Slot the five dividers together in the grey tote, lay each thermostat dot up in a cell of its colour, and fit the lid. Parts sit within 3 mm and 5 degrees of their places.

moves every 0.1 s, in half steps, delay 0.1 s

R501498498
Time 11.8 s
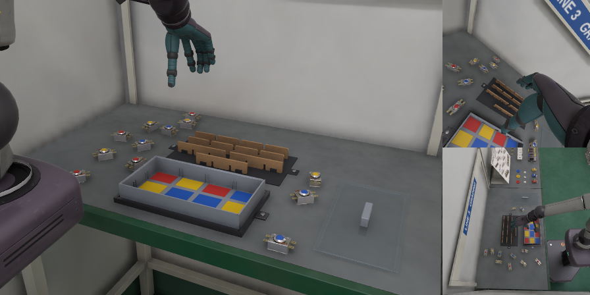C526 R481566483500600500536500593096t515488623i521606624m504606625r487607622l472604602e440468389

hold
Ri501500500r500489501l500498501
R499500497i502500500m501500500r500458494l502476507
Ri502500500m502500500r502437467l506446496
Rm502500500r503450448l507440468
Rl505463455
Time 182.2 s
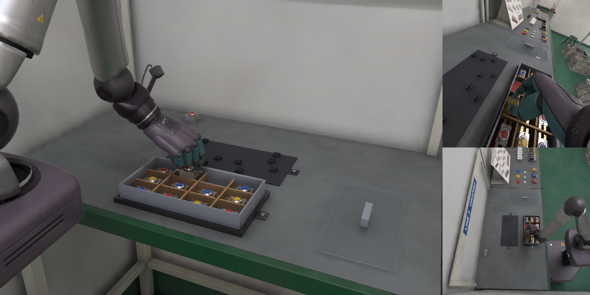C526 R484612464515594531590500457009t515530624i515564625m507544565r490542558l478541552e451482427

R499516497t500496500i500504500m500500507r500497505l500499504
Rt500495501i500504501m500500506r500498506l500499503
Rm500500505
Rr500500502l501500502
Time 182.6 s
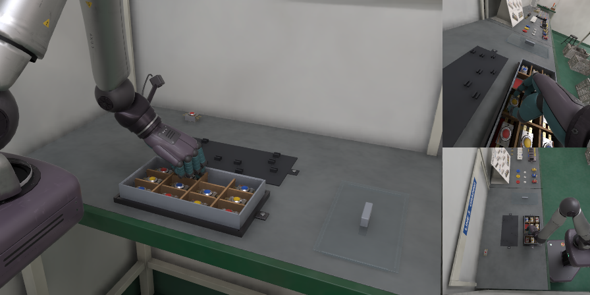C526 R484616464515594531590500457014t515527624i515568625m507543571r490540563l478540556e453485430

Rm500500502r500500501
hold
R501480498t500498500i500501500l500500502
R501446498
R498422518
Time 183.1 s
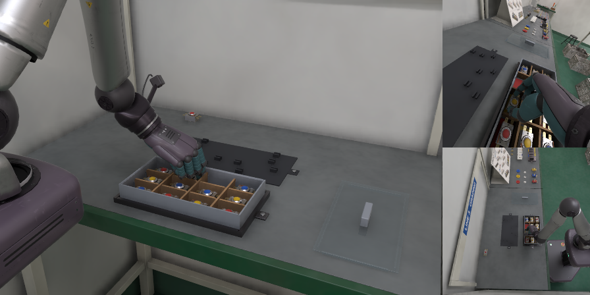C526 R484615464515594531590500457016t515525625i515569626m506543574r490540566l479540558e453485430

R496414553502502501500
R492428592
R489446620500504500500t500501500
R487464632500504500500
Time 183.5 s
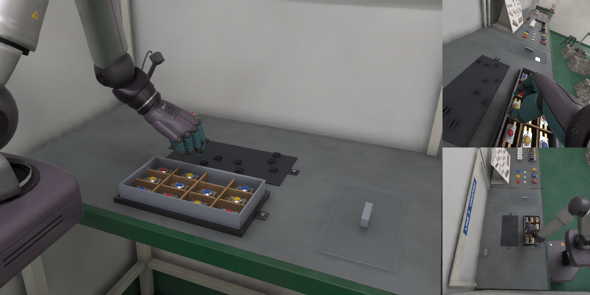C526 R483602473515594531590500456018t515524625i515569626m506543574r490540566l479539560e447478424

R488478639500504500500
R489486641500504500500
R488490643500504500500
R486494643502504501500
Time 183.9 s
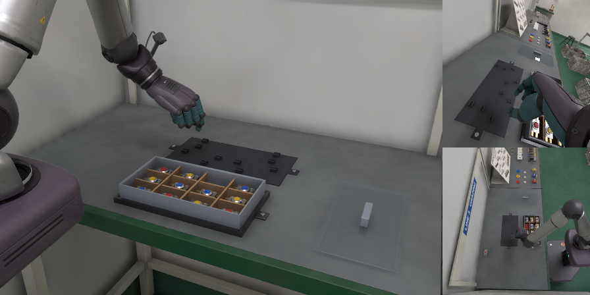C526 R482598493516594530589500454017t515524625i515569626m506543574r490540566l479539560e448483431

R486498643502504501500
R486502643502504501500
R488504643500504500500
R489508641500504500500
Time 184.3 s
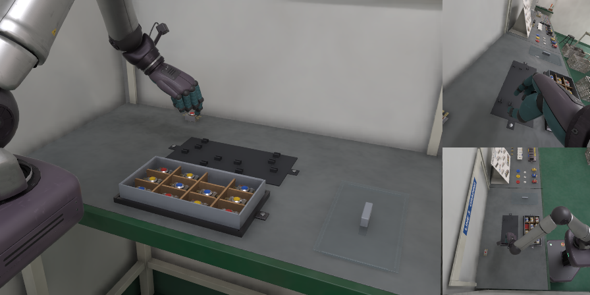C526 R480598516516594530588500452017t515524625i515569626m506543574r490540566l479539560e449494444

R489512641
R489518639503504499500
R490526637503504499500
R491534621503504499500
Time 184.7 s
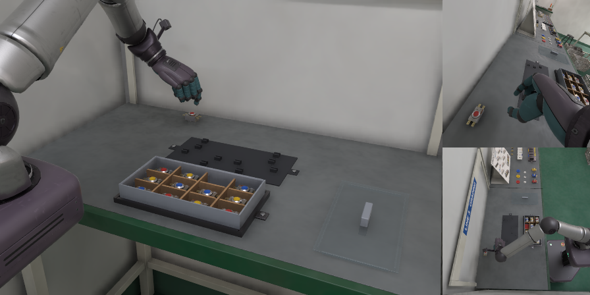C526 R478600540517594529587500450017t515524625i515569626m506543574r490540566l479539560e447511458

R493542594
R497540562503502499500
R500526532
hold
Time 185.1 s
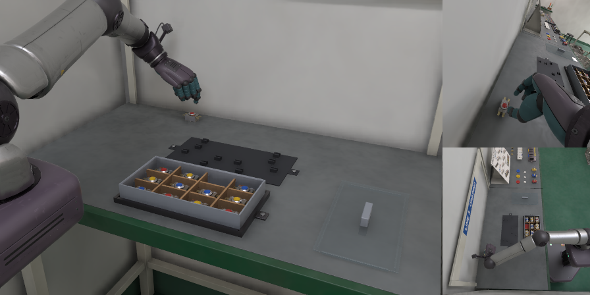C526 R477607558517594528586500449017t515524625i515569626m506543574r490540566l479539560e439536470

hold
hold
R501498498
R501500498
R507518504500496500500
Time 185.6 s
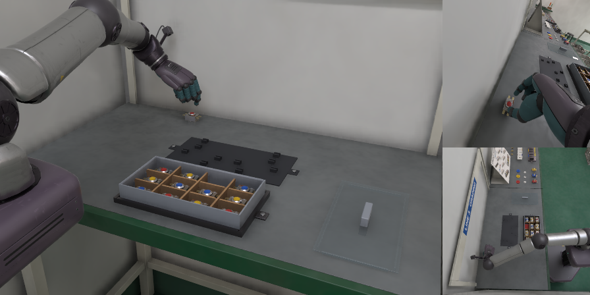C526 R477608559518594529586500448017t515524625i515569626m506543574r490540566l479539560e439537471

R512538508500494500500
R512550508500494500500
R509548505502496501500
R504532501
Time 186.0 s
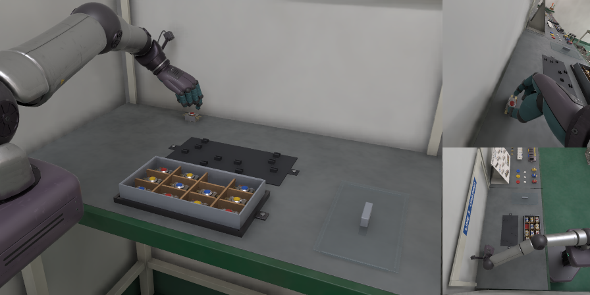C526 R478612560517594529587500451017t515524625i515569626m506543574r490540566l479539560e439541471

R503518499
R501508496
hold
hold
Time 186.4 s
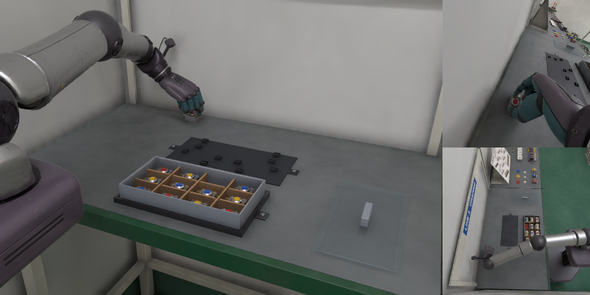C526 R478617561517594530587500451017t515524625i515569626m506543574r490540566l479539560e439544472

Rt500505500
hold
Rt500506500
Rt500502499i500498499
Rt500507498i501492498m500500499r500501499l500500499
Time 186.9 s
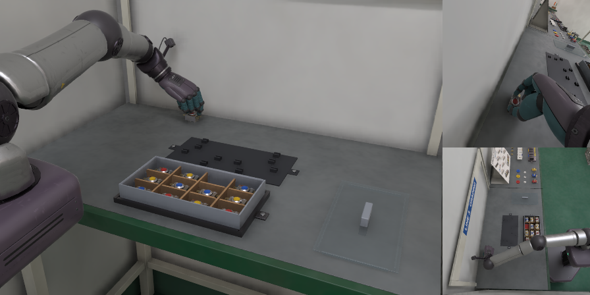C526 R478617561517594531587500451014t516528625i515570626m506543574r490540566l479539560e439544472

Rt500509497i501490498m500500497r500500497l500500497
Rt500510497i501490498
Rt500509498i501491498m500500497r500500497l501501497
Rt500510498i501490498m500500497r500500497l501501498
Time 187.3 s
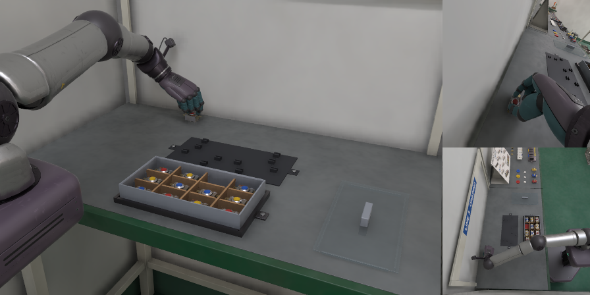C526 R479617561517594530587500451009t516531624i516565625m506544571r490540563l478540557e439544472

Rt500511497i501489497m500500497r500500497l501501498
Rt500512497m500500497r500500497l500500498
hold
Rt500512496m500500497r500501497l500500498
R499490496
